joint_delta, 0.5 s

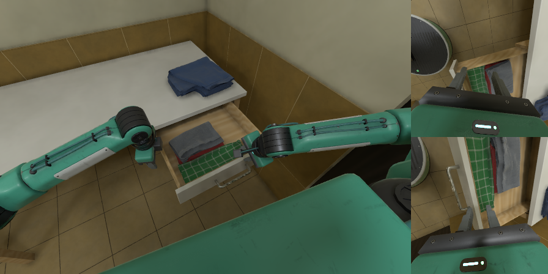R joints 64 75 -97 139 35 -63 -21, 423 -294 856, 44 7 -89, 88 13 45, 32. L joints 60 24 -74 113 56 -99 156, 501 27 895, 17 -4 -98, 95 -25 17, 60. Torso joints 647. Base. Head -20 52. Camera 126 -27 1431, 58 -21 -79, -34 -94 0

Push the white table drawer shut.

R378512457550208508644500 L499561513565518507445500 B500500500 E500500
